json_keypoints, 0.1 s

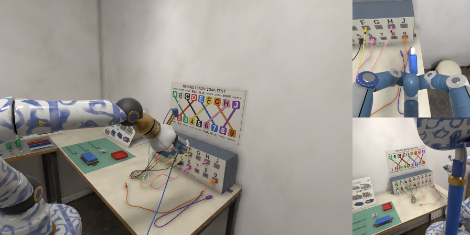R 473 -285 296, 77 -6 -63, -38 -84 -38, 3, tips 0 -5 135, 3 8 134, 12 -7 118. Base. Camera 30 -677 561, 70 67 -24, 70 -71 6
{"arm": {"points": [379.8, -278.1, 371.2, 477.0, -275.7, 300.0, 468.3, -295.1, 291.1], "thumb": [0.0, -5.3, 134.5], "index": [2.8, 8.5, 133.6], "middle": [12.3, -7.3, 117.6]}, "base": [0.0, 0.0, 0.000]}

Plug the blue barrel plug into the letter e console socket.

{"arm": {"points": [365.2, -276.2, 389.7, 464.6, -276.9, 321.7, 457.0, -293.8, 313.7], "thumb": [0.0, 4.8, 126.5], "index": [-3.4, -3.7, 126.3], "middle": [12.8, -7.0, 117.2]}}
